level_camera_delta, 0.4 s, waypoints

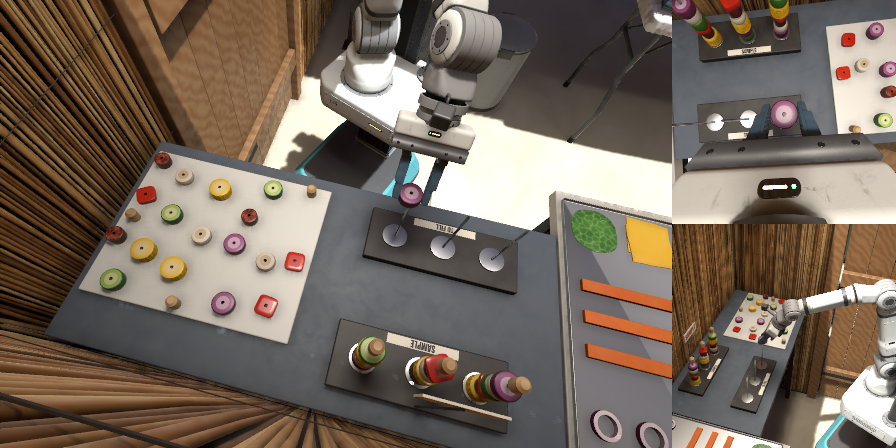R 153 479 300, -14 84 -52, -97 -1 25, 37. Camera 665, 6 89 45, 100 -6 0

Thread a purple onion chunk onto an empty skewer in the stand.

R507503500500499500498
